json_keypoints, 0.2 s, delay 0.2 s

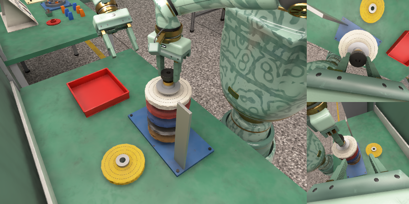R 510 -142 324, -10 73 -68, 99 13 0, 66. L 415 -17 285, -1 0 -100, 48 -88 0, 45. Base. Camera 642 450 675, -25 -67 -70, -92 38 -4
{"right": {"points": [521.4, -229.6, 405.1, 467.1, -147.9, 323.6, 552.5, -136.4, 323.8]}, "left": {"points": [416.9, -16.8, 405.3, 430.7, -45.8, 285.2, 399.6, 11.6, 285.5]}, "base": [0.0, 0.0, 0.000]}

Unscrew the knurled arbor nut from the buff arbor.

{"right": {"points": [521.1, -229.9, 405.0, 466.8, -148.3, 323.4, 552.3, -136.8, 323.7]}, "left": {"points": [416.5, -17.2, 409.0, 438.8, -31.5, 288.7, 391.7, -2.7, 289.3]}, "base": [0.0, 0.1, 0.000]}
